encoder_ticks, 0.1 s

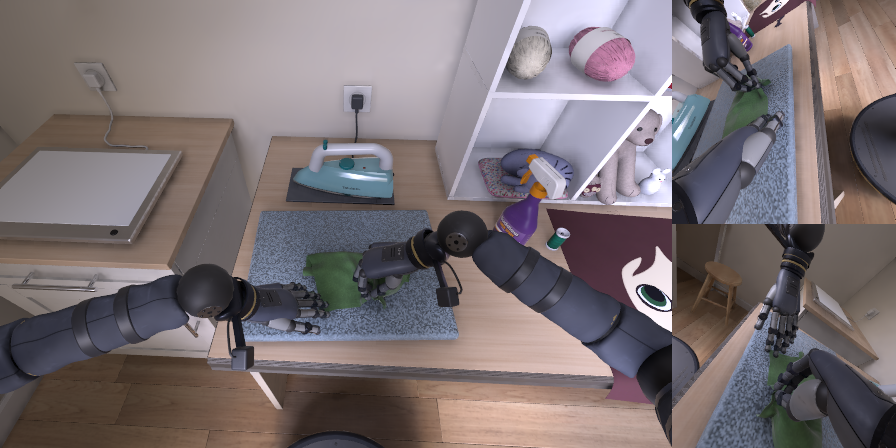R joints 34 40 -52 109 74 -63 -32, 430 -74 804, -2 8 -100, 17 98 7, 0, tips 16 45 122, 23 56 125, 5 55 125, -10 43 56, -22 41 51. L joints 36 49 -68 125 47 -64 7, 359 111 772, -8 15 -99, -46 87 17, 29, tips 55 -104 74, 27 -143 97, 4 -153 102, -18 -145 97, -40 -123 85. Torso joints 672. Base. Head 0 50. Camera 127 0 1379, 64 0 -77, 0 -100 0
2435,2506,1459,3284,2887,1335,1682,0,16,45,122,23,56,125,5,55,125,-10,43,56,-22,41,51,2458,2607,1271,3466,2587,1322,2131,29,55,-104,74,27,-143,97,4,-153,102,-18,-145,97,-40,-123,85,672,0,0,2048,2048,2618

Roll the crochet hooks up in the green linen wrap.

2446,2497,1448,3266,2907,1319,1630,0,18,63,114,21,44,121,5,45,120,-10,43,56,-21,41,52,2456,2617,1273,3469,2592,1326,2126,29,55,-104,74,27,-143,97,5,-153,102,-18,-145,97,-39,-123,85,672,0,0,2048,2048,2616
